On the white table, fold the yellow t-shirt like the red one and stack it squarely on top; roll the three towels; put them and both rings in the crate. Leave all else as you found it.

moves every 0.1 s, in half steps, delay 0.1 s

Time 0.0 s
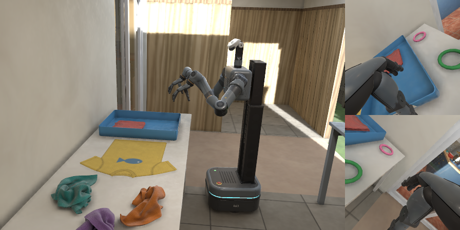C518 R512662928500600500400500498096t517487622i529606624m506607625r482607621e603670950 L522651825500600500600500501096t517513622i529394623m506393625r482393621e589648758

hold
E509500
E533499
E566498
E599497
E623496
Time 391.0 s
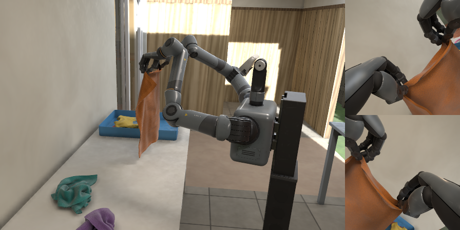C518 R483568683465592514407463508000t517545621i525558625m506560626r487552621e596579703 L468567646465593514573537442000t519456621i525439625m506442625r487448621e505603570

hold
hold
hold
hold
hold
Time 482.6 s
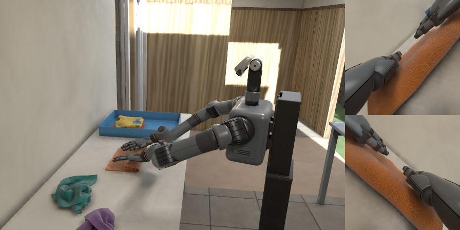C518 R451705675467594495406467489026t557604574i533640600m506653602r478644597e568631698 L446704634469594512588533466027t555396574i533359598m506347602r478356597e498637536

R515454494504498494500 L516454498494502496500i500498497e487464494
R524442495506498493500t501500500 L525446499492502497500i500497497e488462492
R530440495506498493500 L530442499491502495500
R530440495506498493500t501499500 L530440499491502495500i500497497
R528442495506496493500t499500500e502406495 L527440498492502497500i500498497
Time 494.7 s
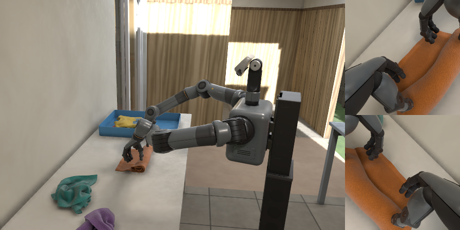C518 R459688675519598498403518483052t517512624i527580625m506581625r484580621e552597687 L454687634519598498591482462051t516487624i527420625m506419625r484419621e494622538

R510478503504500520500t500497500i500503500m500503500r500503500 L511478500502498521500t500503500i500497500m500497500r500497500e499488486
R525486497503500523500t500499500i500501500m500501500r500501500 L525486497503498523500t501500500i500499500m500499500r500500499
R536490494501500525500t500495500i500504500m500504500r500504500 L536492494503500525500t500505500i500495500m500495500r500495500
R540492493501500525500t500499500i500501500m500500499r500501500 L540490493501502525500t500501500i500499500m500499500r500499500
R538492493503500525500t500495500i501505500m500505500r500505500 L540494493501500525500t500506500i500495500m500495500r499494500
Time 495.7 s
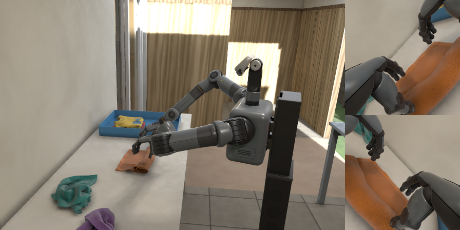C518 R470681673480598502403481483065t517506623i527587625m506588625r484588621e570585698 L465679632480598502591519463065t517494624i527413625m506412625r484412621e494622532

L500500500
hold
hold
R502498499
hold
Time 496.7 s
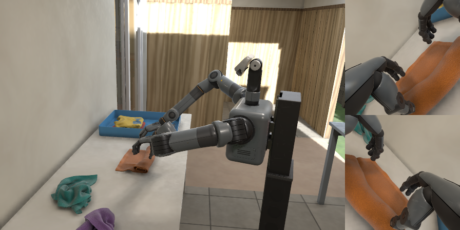C518 R470682673478598502404479483064t517507623i527587625m506587625r484588621e570586699 L466681632478598502590521463065t517494624i527413625m506413625r484413621e494623531

R528538495503502518500t501510500i500495500m500498500r500496500e525546525 L528536495501502519500t500491500i500506500m500504500r500504500
R529538497503502518500t500501500i500499500m500499500e527552524 L526536496503502518500t500500499i500502500m500502500r500502500
R524536495503502518500t500507500i500496500m500496500r500497500e526552522 L522534496502502516500t500496500i500502500r500503500
R516530496t500498500i500498500m500498500e513542512 L516530496t500502500m500502500
R506524498t500502500m500499500e504530505 L506524498t500500501i500501500m500503500r500502500
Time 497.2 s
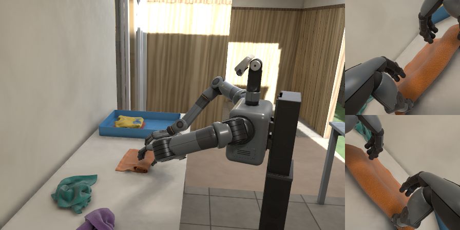C518 R477692672462592505408463483054t517513624i527583625m506584625r484583621e576598705 L472690631462592504585537462054t517487623i527418625m506416625r484417621e496630533

R500522500t500498500i500499500m500498500r500499500e504528505 L499522498t500497500i500502500m500501500r500505500
R500520500t500502500i500497500m500497500r500497500 L499522498t500498500m500502500r500502500
R500514500499500503500i500498500m500499500r500495500 L502514499501500502500t500496500i500503500r500505500
R500506500500500504500t500511499i500494499m500497499r500495500 L500506500500500506500t501487498i499509499m500506499r500504500
R500504500500500506500t500503500i500496500m500495500 L498506501501500508500t502477495i499515498m500509498r500504500
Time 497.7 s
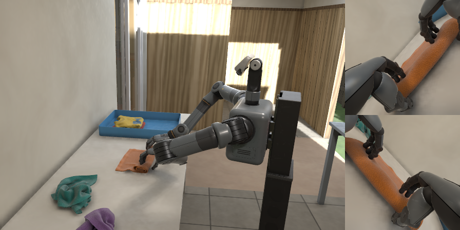C518 R478697671460592505409461483049t517515624i527580625m506581625r485579621e577604706 L473695631461592505584538462050t516485624i527419625m506419625r485421621e497632534

R498504501501500508500t500503500i500495500r500495500 L496506501501500508500t502474493i499517497m500510498r500505500
R498502501502500510500t500501500i500496500m500495500 L498504501501500508500t502476492i499517496m500511498r501506500
R500502500502500510500t500502500i500495500m500495500r500495500 L500502500501500508500i499514497m500510499r501508500
R498504501500500511500t500503500i500495500m500495500 L500502500500500511500t501490497r501507500
R499504503501500513500i500495500m500495500r500495500 L499504498501500513500t501490497i499513497m500507499r500505500
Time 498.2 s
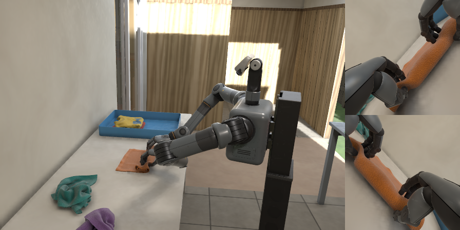C518 R477697671453588506412455483037t517521623i526574625m506575625r485573621e579607706 L472696631453588506581545463011t518460618i525433623m506431623r485430621e497634535

R499504503503500514500t500503500i500495500m500495500 L499506498501500514500t501491498m500507499r500505500
R499504503504500516500i500495500m500495500r500495500 L499506498501500514500t501488496i499514497m500508499
R500506500503500518500t500503501i499495500m500495500 L499506498502500516500m500508498r500504500
R501506502501500519500i500495500m500496500 L497506499500500517500t501489496r500503500
R499506503t500503501 L497506499501500513500t501491498i499512497m500507498r500503500
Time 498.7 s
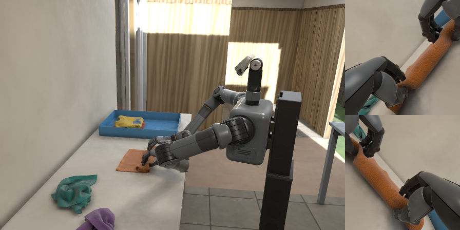C518 R477697671441581507420443482027t517525623i526569625m506568625r486566621e580612707 L472696631442581507574557463009t518460620i525434624m506434624r486437621e498637537

Rt501508498i499493498m500496499r500495500 Lt500495499i499510497m500506498
Rt502520494i499486496m500492497r501493500 Lt500497500i499509498m500505499r500503499
Rt503528489i498481494m500489496 Lt500495499i499510498m500506499
Rt503528488i498481493m500490496 Lt502484494i499516495m500509497
Rt503527488i498481493m500490496 Lt503475489i498520493m500511496r500502500
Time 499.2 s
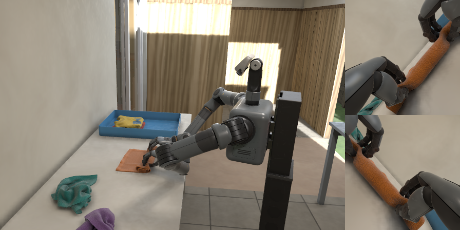C518 R476697671437578507423439482012t517534622i525564624m506563624r486560621e580614707 L472696631437577508570561464010t518462621i525435625m506435625r486440621e499638537

Rr500498499 Lt503475488i498520492m500511495r500503500
R501504504t504527487i498481493m500489496r500497499 L497504499499500496500i498521492m500512495
R507502502500500489500i498480493 L506502498497500488500t503476488e494490496
R515500500497500477500e506468504 L513498495496498478500
R520498501497500471500t504528487m500489496r500497500 L517496495496500474500m500512495r500503500
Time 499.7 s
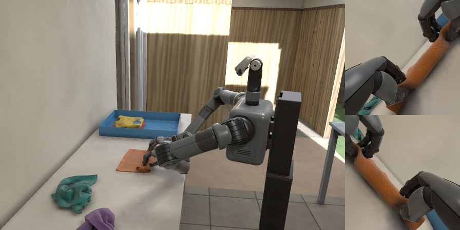C518 R477697671441581506420443482011t517535622i525562624m506562624r486559621e580613707 L473696631441581507574557463007t518460621i525436625m506436625r486441621e498637537

R521496498497500471500i498480493m500488496 L519496495495500472500t503475488i498522492
R523496497497502471500t504529487r500497500 L521498494495500472500m500512495
R523496497497500471500r500497499 L521496494495498472500t503474487r500502499
R525494499496500469500t504531486i498480492m500488496r500497499 L523494493495498470500m500512495r500502499
R529492497496500467500 L527490492496500467500i498521492
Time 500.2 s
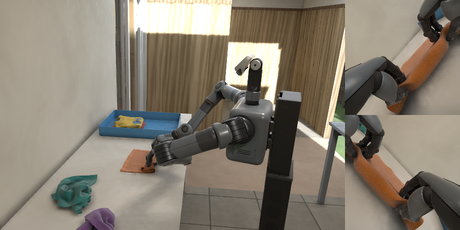C518 R484696670463593504408464483010t517534623i525560624m506560624r487557621e582604708 L479695630463593504585536462007t518460622i525437625m506438624r487443622e497634533

R532490494495500465500r500497500 L530488490495500465500e493482483
R530488495498500467500t504533485i498480492 L529488491495500465500e494480490
R512486497496500469500 L509488496495500470500m500512496r500502500
R492486501498500473500m500489496r500498499 L490486502496500474500t503472486
R483486505497502475500r500498499 L481486501497500475500i498520492
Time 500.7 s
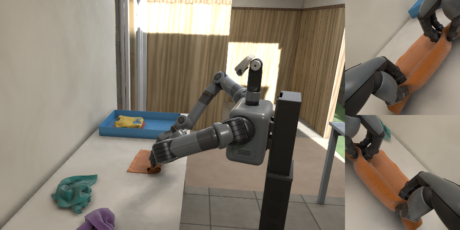C518 R491693669491600500402491484010t517533623i525559624m506559624r487555622e578588703 L485692628491600501592509461006t518461622i525439625m506439625r487444621e496630530

R480486504497502477500m500489495 L479486502497502477500i498521492r500502499
R481486501499500481500t504535484r500498500e464466465 L484488502499502481500
R487488501499500486500e477476475 L487488501498500484500t504471486m500511495
R493492503499500486500m500489496e480478476 L489490500499500486500m500512495
R491494504499500486500t504530488i499484494m500491497e476478471 L488492503497500488500t504470485r500502500
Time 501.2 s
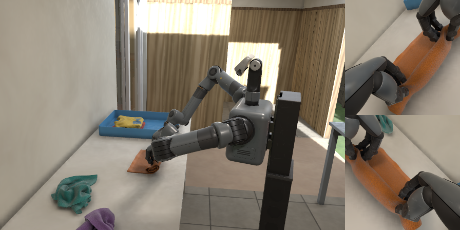C518 R487690670508600498401508485009t517532623i525558624m506559624r487554622e568578694 L482689629509600498591491460006t518462622i525440625m506440625r487445621e495626529

R489500504499500486500t503524492i499487496m500492498e467478461 L486498501497500488500
R486502503500502489500t503528489i499485494m500491496r500498499e464478458 L484498502500500489500
R482500509503502490500t504532487i499483493m500489496r500497499e466488464 L483500500500502489500
R487500505502502488500t503527490i499486495m500491497e471496471 L486500501497502488500
R499502496497500488500t502522493i499489497m500493498e481498480 L492500501i498521491
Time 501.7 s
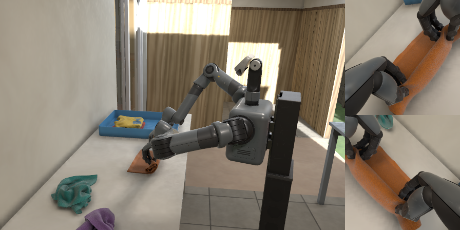C518 R483689671518598497403518486010t517532624i524558624m506558625r487553621e560573686 L478688630519598497590481460006t518462622i525440625m506441625r487446621e495624529

Rt502525491i499487495m500492497 L496498500
Rt503528489i499485494m500491496
Rt502521493i499489496m500493497r500498500 Lt504469485
R500500500m500493498 L500500500
R490502502499500492500 L489502500499500492500
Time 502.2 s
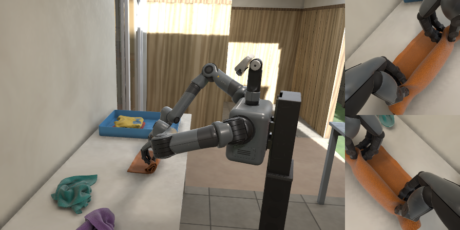C518 R483689670522597496403521485010t517531624i524557625m506558625r487552621e558573683 L477688630521598496589479460005t518462622i525440625m506441625r487446621e495624530

R476502505499500481500 L474502504498500479500
R468502511497502475500 L464500508496500474500
R466502511496502474500 L464500508496502474500
R471504507496500474500 L467504504497502475500
R475506503496500474500m500493497 L471506503497500475500
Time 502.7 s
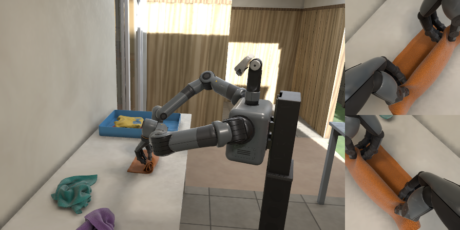C518 R476690672539592494409538486010t517531624i524558625m506558625r487552622e555585687 L471688631540592494583461460005t518462623i525440625m506441625r487446621e494623534

R478508504497502475500 L475510501497500475500
R477510507497502475500 L474510504497502475500
R475510508497500475500 L474510504497502475500r500501500
R474512506497500475500 L474510504495500476500m500511495
R480510504500500489500t501518495i499491497m500495498r500500499 L477510503498500490500t503473487i499517493m500509496r500500499
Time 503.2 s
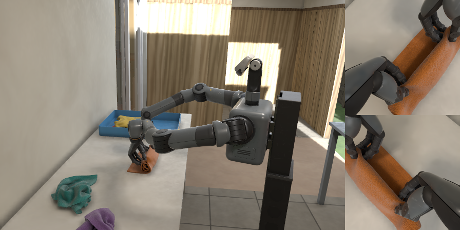C518 R471692673559580490420558484010t517531624i524558625m506557625r487552622e544602678 L464691632560580491571442461005t518463623i525441624m506441624r487447621e495625545

R483506505503500507500t500512497i500496498m500498498r500503499 L479506502501500508500t501486495i499509497m500505498r500497500
R485498506504500516500t500502499i500504500m500504499r499511500 L486500501502500516500t499503500i500498500m500497500r499492500e496492491
R490498506503502514500t500504499i500500499m500500499r499506500 L492498501501500514500t499503501i500500501m500499500r500495500e496488489
R491500504503502512500t500499499i500504499m500504499r499510500 L492502501503500512500t499508501i500495500m500495500r499492500e496494491
R490502502502500510500t500502499i500500499m500501499r500502500 L492504501501500508500t499503500i500500499m500499499r500498500e501500491
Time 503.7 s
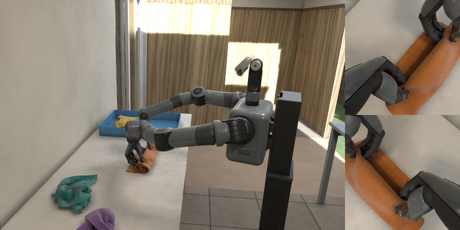C518 R466693674555583491417553486014t517531624i525562625m506561625r486560621e542607674 L460692633555583491575447461013t517467624i525438626m506438625r486441621e495624548

R492502501501500508500t499496499i501506499m500507499r499506500 L491504499501500508500t499507499i501494499m500494499r499494500
R492502501500500506500t499498499i500503500m500503499r500501500 L492502501502500506500t500503500i500499500m500500499r500499500
R493500503503500512500t499493500i501508500m500508500r499506500 L492500501503500512500t500508499i500495500m500495500r499494500
R492500501504500520500i500503500m500502500r500503500e513470521 L493500503504500520500t500502500i500499500m500498501r500497500
R492496501503500525500t500496500i500503500m500503500r500505500 L494498500503500525500t500503500i500496500m500495501r500495500
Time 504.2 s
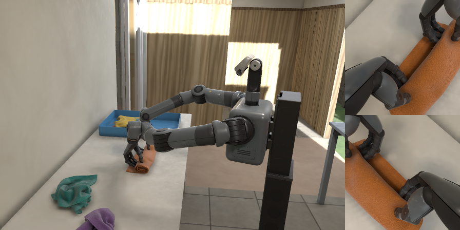C518 R464694674547588493412545486027t516526623i526569624m506569624r486567621e543604677 L457693633546588492580455460026t517476623i525433625m506433624r486434621e495624546

R492496501503500525500m500501500 L494498500503500525500t500499500i500498500m500498500
R492498501503500525500t501499500r500503500 L493498503505500524500t500501500i500497500m500497500r500496500
R492500501503500523500 L492500501504500522500i500498500
R492492501504500520500 L494492502503500518500
R498484501504500516500 L498484501502500516500
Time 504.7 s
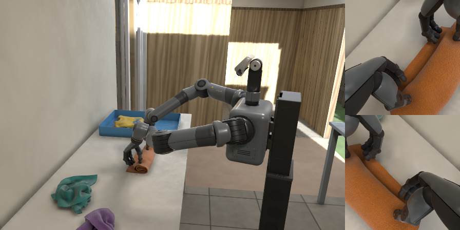C518 R461694674526596495404526487032t517522623i526571624m506571624r485571621e548596683 L454692634526596496587474458032t516477623i526429625m506429625r485429621e494624541

R500476500501500514500 L502478499501500514500
R502476499501500514500 L504478499501500514500
R502476499503498514500e507462495 L502478499503498514500
R501478497503498512500e504462490 L502478499503498512500r500501500
R501478497501500513500 L504478499501500513500
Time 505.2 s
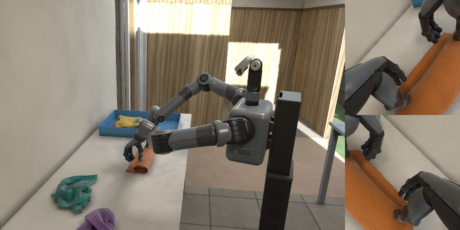C518 R460688675513599498402513487032t517522623i526571624m506571624r485571621e551587683 L454687634513599498590487459032t516477623i526429625m506429625r485428621e494623537

R502478499501500513500 L502476499501500513500
R501478497501498514500 L503476501503498514500
R501480497503498514500 L504478500503498514500e498486490
R504484500502500510500 L507486497502500510500e498490494
R511490500500500506500 L509492496500500506500
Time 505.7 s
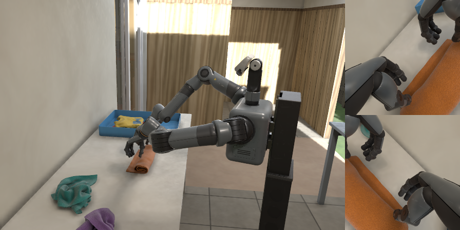C518 R460682675501600500401501486032t517522623i526571624m506571624r485571621e551576677 L455681634501600500591499459032t516477623i526429625m506429625r485429621e494620534

R516498498 L514498499500500504500
R517500495501500504500 L517500500
R519500494501500504500 L521500498501500504500t500501500r500499500
R525500492500500506500 L526498494500500506500
R529500493498498507500t500499500i500501500m500501500r500501500 L531498492501500508500i500499500m500499500
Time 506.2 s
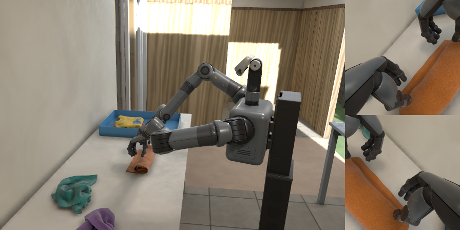C518 R464682674497600500401497486032t517522623i526571624m506571624r485571621e550570671 L458680633497600500591503460032t516477623i526429625m506429625r485429621e494620532

R529500497498498507500e519492520 L535498495501500508500
R517500500 L533500496500500506500
L519500499
R499500498
hold
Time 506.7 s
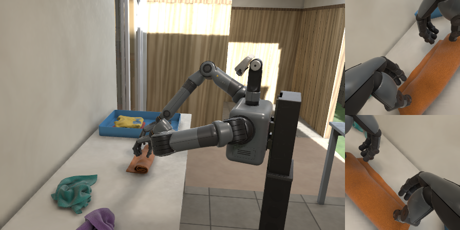C518 R469682673492600499401492485034t517522623i526572624m506572624r485572621e553568673 L465680632491600501591509460034t516478623i526428625m506428625r485428621e494622530

hold
hold
hold
hold
hold
R499476513t500497500i500504500m500504500r500503500
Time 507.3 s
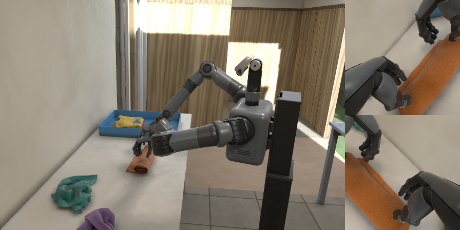C518 R469682673492600499401492485034t517522623i526572624m506572624r485572621e553568673 L465680632491600501591508460034t516478623i526428625m506428625r485428621e494622530

R497454529
R498444538t500495500i500505500m500505500r500505500
R498446538t500497500i500502500m500502500r500503500
R495444536t500495500i500504500m500504500r500505500e538488530
R495450532
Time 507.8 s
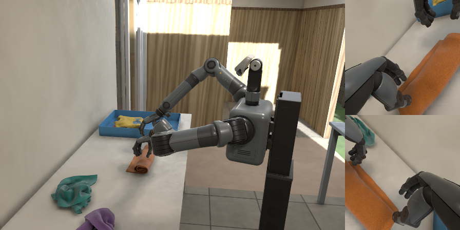C518 R468669681492600499401492485043t517517623i526577624m506577624r485577621e560564677 L465680632491600501591508459034t516478623i526428625m506428625r485428621e494622530

R499470520
hold
R500498500 L500500500
hold
hold
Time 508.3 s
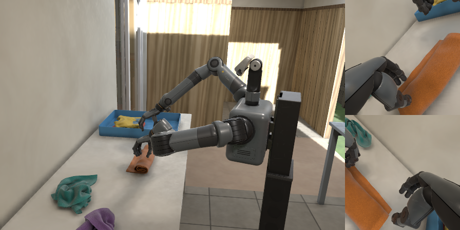C518 R467664685492600499401492485049t517514623i527579624m506580624r484580621e564563682 L465680632491600501591508459034t516478623i526428625m506428625r485428621e494622530

R502504495500498500500
R503510486497496497500
R506518472493494494500
R507526458492492490500e498520516
R512534444490490487500e495528521
